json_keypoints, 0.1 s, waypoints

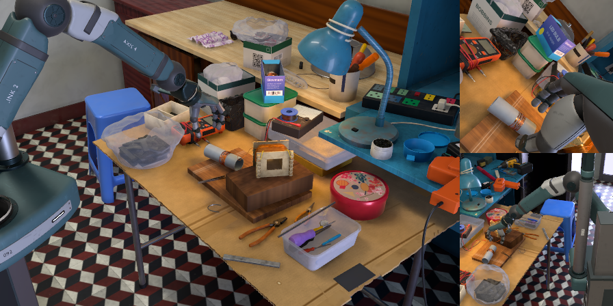R 235 598 816, 3 5 -100, 29 96 6, 51, tips 15 14 124, 21 80 125, 4 80 125. Camera 887 -460 1474, -41 75 -51, 88 48 -1
{"arm": {"points": [232.0, 592.1, 935.9, 225.2, 564.5, 814.1, 245.7, 632.4, 818.3], "thumb": [15.1, 13.9, 124.0], "index": [21.1, 79.9, 125.1], "middle": [4.2, 80.0, 124.9]}}

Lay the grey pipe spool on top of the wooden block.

{"arm": {"points": [214.7, 636.1, 900.7, 209.5, 609.7, 778.5, 227.1, 678.6, 783.7], "thumb": [15.2, 13.6, 124.1], "index": [21.1, 80.1, 125.1], "middle": [4.1, 80.4, 124.6]}}
